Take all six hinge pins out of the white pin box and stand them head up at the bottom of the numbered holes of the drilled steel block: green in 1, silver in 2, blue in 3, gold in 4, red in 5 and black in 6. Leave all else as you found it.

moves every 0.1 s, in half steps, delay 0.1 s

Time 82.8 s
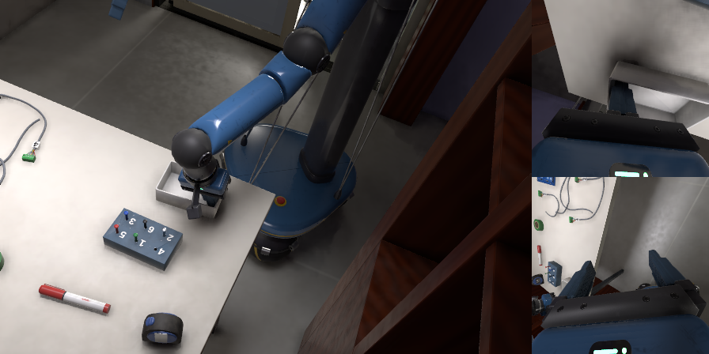C551 R432673507468587462484535592094e515649570 L502717403524595518406518530000e541641449

L494506502
L491506504
L487506506
L486506507
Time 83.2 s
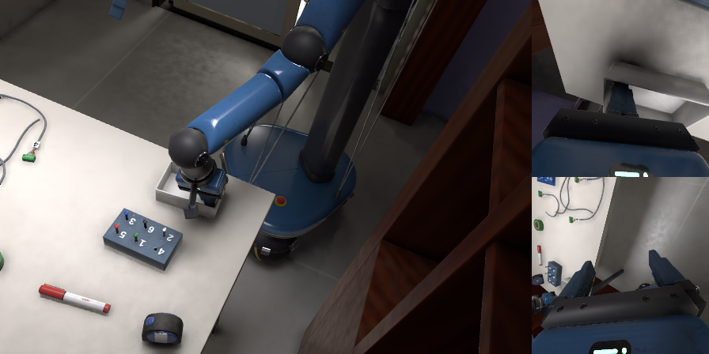C551 R432673507468587462484535592094e515649570 L501718404524596518406518530000e540640449

L482506510
L482504510
L489498505
L495488503498502501500
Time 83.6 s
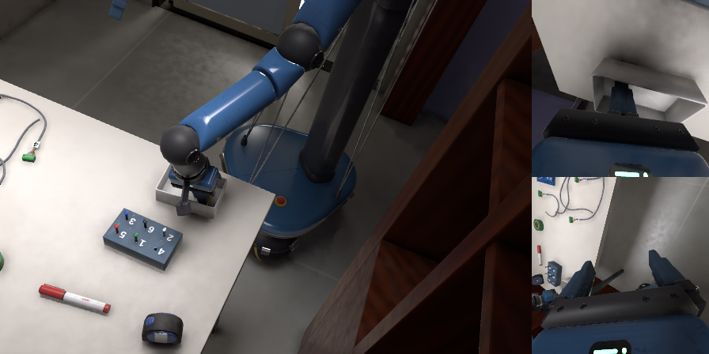C551 R432673507468587462484535592094e515649570 L497718405524595518406518530000e537639448

L497482502490510509500
L498484504479518519500
L497490509472522523500
L495492511471524525500
